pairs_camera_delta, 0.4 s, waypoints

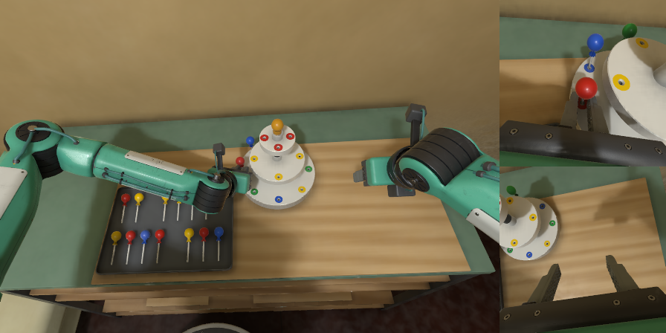R 266 20 591, 5 13 99, 100 -6 -4, 70. L -23 10 837, 31 -25 92, 95 18 -27, 14. Base. Camera 763, -7 -55 -83

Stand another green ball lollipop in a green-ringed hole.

R: position x=+0 y=+0 z=+0 | L: position x=-21 y=+22 z=-35 rotation rx=-5.7 ry=-1.9 rz=-0.1 | base forward=+0 left=+0 turn_left=+0.0
